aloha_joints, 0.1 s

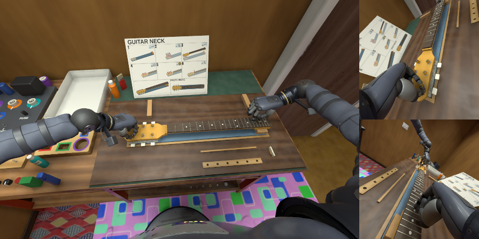R joints 42 61 -52 59 130 -87 -101, 469 -395 931, -7 34 -94, 9 94 33, 0, tips 21 44 80, 18 41 121, 6 43 75, -10 40 66, -22 39 60. L joints 65 53 -91 110 61 -40 12, 482 136 922, 0 1 -100, -61 79 1, 1, tips 16 -34 124, 16 -57 125, 7 -44 65, -10 -40 58, -21 -40 52. Torso joints 789. Base. Head -9 54. Camera 121 -10 1493, 58 -9 -81, -16 -99 0
[1.140, 0.921, -1.590, 1.918, 1.070, -0.695, 0.202, 0.01, 0.016, -0.034, 0.124, 0.016, -0.057, 0.125, 0.007, -0.044, 0.065, -0.010, -0.040, 0.058, -0.021, -0.040, 0.052, 0.727, 1.057, -0.903, 1.029, 2.272, -1.519, -1.760, 0.00, 0.021, 0.044, 0.080, 0.018, 0.041, 0.121, 0.006, 0.043, 0.075, -0.010, 0.040, 0.066, -0.022, 0.039, 0.060, 0.789, 0.000, 0.000, 0.000, -0.157, 0.943]

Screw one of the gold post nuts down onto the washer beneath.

[1.290, 0.889, -1.755, 1.807, 1.520, -0.614, -0.369, 0.00, 0.015, -0.043, 0.121, 0.017, -0.048, 0.122, 0.007, -0.045, 0.063, -0.010, -0.040, 0.057, -0.021, -0.040, 0.052, 0.727, 1.052, -0.905, 1.019, 2.268, -1.521, -1.765, 0.00, 0.021, 0.044, 0.080, 0.018, 0.039, 0.121, 0.006, 0.043, 0.075, -0.010, 0.040, 0.066, -0.023, 0.038, 0.061, 0.789, 0.000, 0.000, 0.000, -0.156, 0.943]
